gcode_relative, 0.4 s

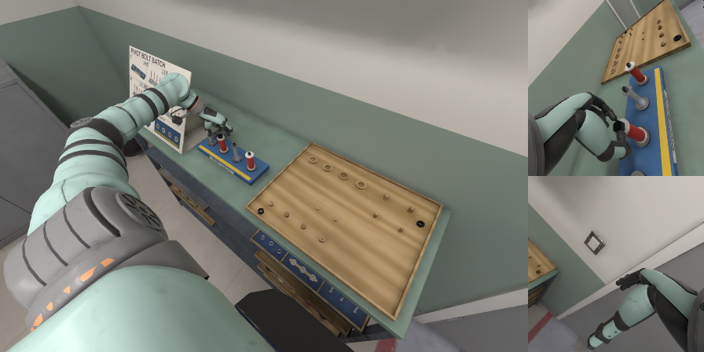R 406 -350 507, 0 0 -100, 100 0 0, 81, tips 13 -10 103, 18 89 104, 3 90 105. L 431 568 90, 0 0 -100, -65 76 0, 13, tips 15 -22 90, 14 -57 92, 6 -37 58. Base. Head 40 47. Camera 99 52 582, 45 44 -77, 64 -76 -6

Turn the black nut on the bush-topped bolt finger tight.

T1 G91 G1 X-1.0 Y0.2 Z0.4
T2 G91 G1 X-1.0 Y2.2 Z-0.6 A0.6 B0.3 C43.4 S12.0
T2 M100 (middle) 0.0 0.6 2.5
